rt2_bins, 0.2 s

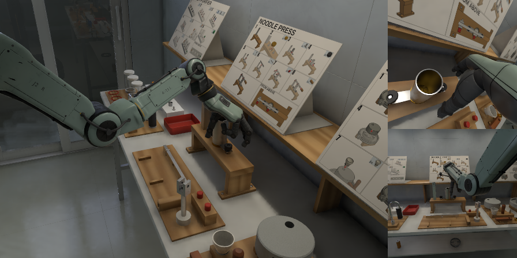R 740 170 177, 2 1 -100, 78 -62 0, 113, tips 20 -11 148, 29 123 150, 7 117 151, -13 48 79. Camera 280 -692 746, 32 81 -49, 94 -35 2

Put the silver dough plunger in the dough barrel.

0 128 128 128 128 128 128 0 128 128 128 128 128 128 128 130 128 128 128 128
